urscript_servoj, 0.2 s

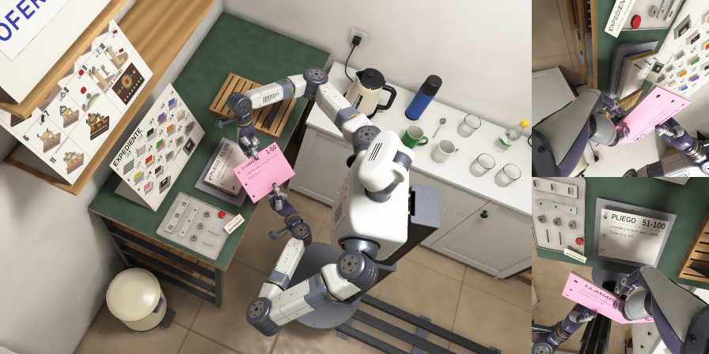R joints 70 53 -67 97 108 -101 87, 441 -195 229, -68 61 -41, 31 -27 -91, 0, tips 14 39 124, 24 52 125, 6 53 125, -11 43 56, -22 42 51. L joints 50 29 -106 129 -32 -52 -110, 351 -115 176, 43 -83 36, -34 22 91, 9, tips 15 -33 125, 24 -55 126, 7 -59 126, -10 -40 66, -22 -39 59. Torso joints 778. Camera 398 645 1703, -1 -46 -89, -98 -17 10
servoj([1.2266, 0.9336, -1.1678, 1.6962, 1.8896, -1.7580, 1.5169]) # right
rq_move(255) # right
set_thumb([0.014, 0.039, 0.124]) # right
set_index([0.024, 0.052, 0.125]) # right
set_middle([0.006, 0.053, 0.125]) # right
set_ring([-0.011, 0.043, 0.056]) # right
set_little([-0.022, 0.042, 0.051]) # right
servoj([0.8702, 0.4990, -1.8557, 2.2577, -0.5581, -0.9161, -1.9249]) # left
rq_move(230) # left
set_thumb([0.015, -0.033, 0.125]) # left
set_index([0.024, -0.055, 0.126]) # left
set_middle([0.007, -0.059, 0.126]) # left
set_ring([-0.010, -0.040, 0.066]) # left
set_little([-0.022, -0.039, 0.059]) # left
set_torso([0.778])

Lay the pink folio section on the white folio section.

servoj([1.2263, 0.9336, -1.1675, 1.6951, 1.8915, -1.7585, 1.5163]) # right
rq_move(254) # right
set_thumb([0.022, 0.080, 0.099]) # right
set_index([0.018, 0.031, 0.114]) # right
set_middle([0.004, 0.034, 0.112]) # right
set_ring([-0.011, 0.043, 0.055]) # right
set_little([-0.021, 0.042, 0.051]) # right
rq_move(255) # left
set_thumb([0.015, -0.038, 0.125]) # left
set_index([0.024, -0.050, 0.126]) # left
set_middle([0.007, -0.053, 0.126]) # left
set_little([-0.021, -0.039, 0.060]) # left
